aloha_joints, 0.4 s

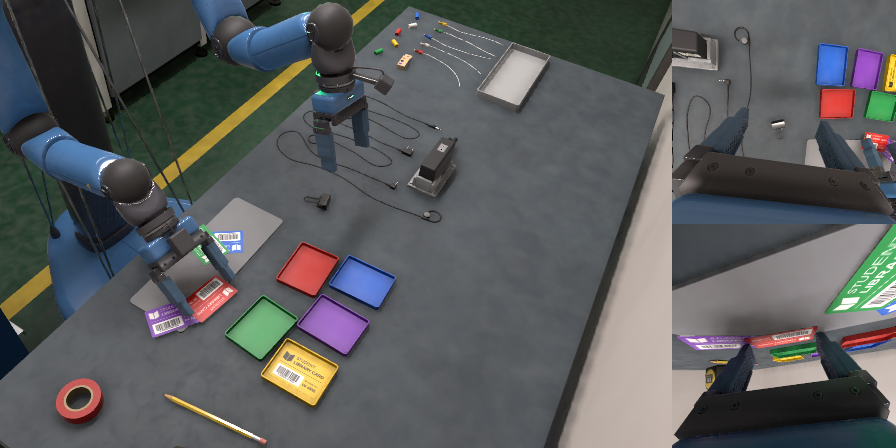R joints 4 5 106 1 -64 -2, 619 -250 23, 73 -3 -68, 4 100 -1, 86. L joints -13 40 87 2 -108 -166, 672 70 149, 31 -10 -95, -2 -99 10, 94. Torso joints 637. Camera 1082 -627 851, -34 57 -74, 81 58 7
[-0.229, 0.702, 1.516, 0.033, -1.887, -2.899, 1.00, 0.072, 0.086, 1.857, 0.021, -1.118, -0.035, 0.91, 0.637]

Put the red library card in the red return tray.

[-0.229, 0.704, 1.511, 0.033, -1.885, -2.899, 1.00, 0.076, 0.088, 1.848, 0.043, -1.119, -0.062, 0.87, 0.637]
